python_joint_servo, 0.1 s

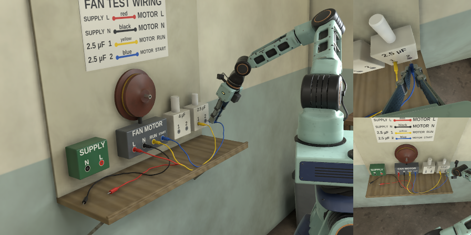R joints 101 59 67 106 -78 31 26, 447 -450 108, 50 -21 -84, -40 -92 -1, 11. Torso joints 405. Camera 96 1273 588, 28 -92 -26, -96 -28 -5
arm.servo_j([1.765, 1.024, 1.163, 1.854, -1.356, 0.544, 0.450])
arm.gripper.move(0.011)
torso.move(0.405)

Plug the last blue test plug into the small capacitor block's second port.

arm.servo_j([1.750, 1.030, 1.161, 1.836, -1.350, 0.549, 0.444])
arm.gripper.move(0.000)
